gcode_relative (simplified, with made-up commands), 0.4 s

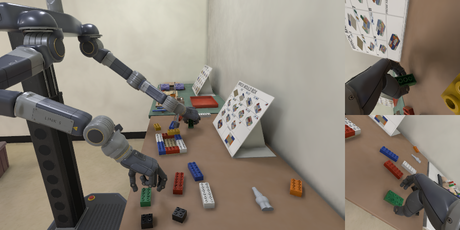R 450 -437 51, 0 0 -100, 100 10 0, 58, tips 15 10 124, 24 84 126, 7 83 125, -10 40 66, -21 39 59. L 628 158 38, 0 72 -69, -100 0 -1, 28, tips 15 -24 124, 23 -67 125, 7 -67 125, -10 -42 58, -22 -41 53. Base. Camera 553 -962 465, -3 95 -32, 100 2 -3

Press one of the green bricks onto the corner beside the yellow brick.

T1 G91 G1 X0.0 Y0.0 Z0.0 A0.0 B0.0 C0.0 S58.6
T2 G91 G1 X0.3 Y0.0 Z0.7 A0.0 B0.0 C0.0 S32.1
T2 M100 (thumb) -0.4 9.5 1.3
T2 M100 (index) 0.7 -4.8 0.2
T2 M100 (middle) 0.2 -5.8 1.2
